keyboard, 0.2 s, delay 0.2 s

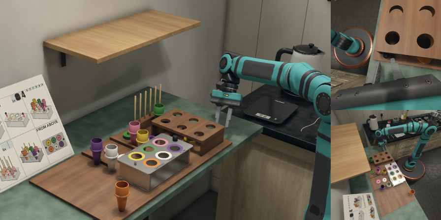R 251 931 1832, -15 86 -48, -95 0 30, 28. Camera 1885, 2 43 90, 100 -4 0

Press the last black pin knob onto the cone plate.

> a2 f9 s6
